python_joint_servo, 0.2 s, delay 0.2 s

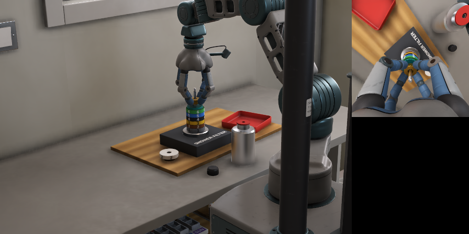R joints 56 -55 29 78 0 73 -103, 595 -152 162, 0 0 -100, -19 98 0, 24, tips 0 -22 156, 22 0 156, 0 21 156, -21 0 156. Torso joints 571. Base. Camera -704 939 702, 74 -58 -33, -62 -78 -3
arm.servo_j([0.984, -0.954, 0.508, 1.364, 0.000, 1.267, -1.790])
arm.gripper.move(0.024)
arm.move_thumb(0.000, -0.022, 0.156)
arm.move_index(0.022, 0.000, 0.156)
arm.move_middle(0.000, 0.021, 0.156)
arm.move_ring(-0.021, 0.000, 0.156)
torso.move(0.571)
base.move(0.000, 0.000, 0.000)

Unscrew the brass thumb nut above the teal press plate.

arm.servo_j([0.992, -0.961, 0.512, 1.352, -0.007, 1.276, -2.091])
arm.gripper.move(0.010)
arm.move_thumb(0.000, -0.011, 0.151)
arm.move_index(0.004, 0.000, 0.147)
arm.move_middle(0.000, 0.004, 0.147)
arm.move_ring(-0.003, 0.000, 0.147)
